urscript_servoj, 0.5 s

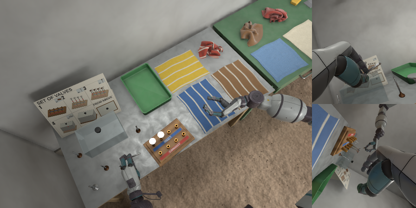R joints 91 69 -60 106 -14 31 2, 798 -222 174, 88 47 -1, -47 88 0, 41, tips 21 27 153, 30 88 155, 6 89 154. L joints 59 65 -20 123 12 -32 67, 797 318 206, 77 -26 -58, -61 -1 -80, 3, tips 22 -44 153, 29 -68 155, 5 -68 155. Torso joints 292. Base. Camera 526 261 1268, 37 -20 -91, -58 -81 -6
servoj([1.5843, 1.2036, -1.0441, 1.8583, -0.2368, 0.5366, 0.0348]) # right
rq_move(167) # right
set_thumb([0.021, 0.027, 0.153]) # right
set_index([0.030, 0.088, 0.155]) # right
set_middle([0.006, 0.089, 0.154]) # right
servoj([1.0385, 1.1393, -0.3430, 2.1487, 0.2017, -0.5656, 1.1699]) # left
rq_move(248) # left
set_thumb([0.022, -0.044, 0.153]) # left
set_index([0.029, -0.068, 0.155]) # left
set_middle([0.005, -0.068, 0.155]) # left
set_torso([0.292])
set_base([0.000, 0.000, 0.0000])

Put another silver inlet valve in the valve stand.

servoj([1.5862, 1.2041, -1.0445, 1.8585, -0.2375, 0.5375, 0.0367]) # right
rq_move(166) # right
servoj([1.2925, 1.0698, -0.6125, 2.2057, 0.1341, -0.6567, 0.8121]) # left
rq_move(255) # left
set_thumb([0.023, -0.055, 0.150]) # left
set_index([0.029, -0.061, 0.152]) # left
set_middle([0.006, -0.065, 0.153]) # left
